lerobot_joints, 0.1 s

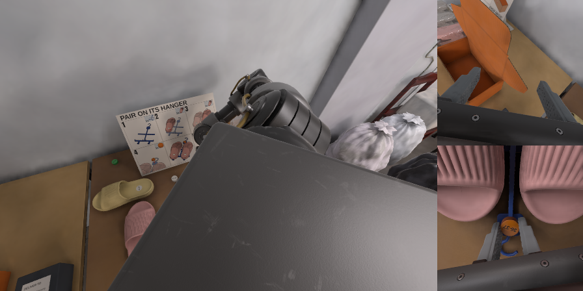R joints 30 64 -78 113 -56 -38 155, 273 -392 818, 0 0 -100, 50 87 0, 27. L joints 27 -5 5 117 -28 -88 -161, 642 216 1156, 82 -5 -58, -6 -100 0, 91. Torso joints 890. Base. Head -66 53. Camera 81 -68 1578, 25 -55 -80, -91 -41 0
{"right_j1.pos": 30.5, "right_j2.pos": 63.6, "right_j3.pos": -78.1, "right_j4.pos": 113.3, "right_j5.pos": -55.8, "right_j6.pos": -37.6, "right_j7.pos": 154.8, "right_grip.pos": 24, "left_j1.pos": 26.5, "left_j2.pos": -4.9, "left_j3.pos": 4.8, "left_j4.pos": 116.8, "left_j5.pos": -28.0, "left_j6.pos": -88.3, "left_j7.pos": -160.5, "left_grip.pos": 83, "t1.pos": 890.4, "forward.pos": 0.0, "left.pos": 0.0, "turn_left.pos": 0.0, "pan.pos": -65.9, "tilt.pos": 53.0}

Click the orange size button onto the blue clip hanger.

{"right_j1.pos": 30.3, "right_j2.pos": 63.5, "right_j3.pos": -78.2, "right_j4.pos": 113.2, "right_j5.pos": -55.5, "right_j6.pos": -37.8, "right_j7.pos": 154.7, "right_grip.pos": 36, "left_j1.pos": 26.5, "left_j2.pos": -4.9, "left_j3.pos": 4.7, "left_j4.pos": 116.8, "left_j5.pos": -27.9, "left_j6.pos": -88.3, "left_j7.pos": -160.5, "left_grip.pos": 83, "t1.pos": 890.4, "forward.pos": 0.1, "left.pos": 0.0, "turn_left.pos": 0.0, "pan.pos": -65.8, "tilt.pos": 53.0}
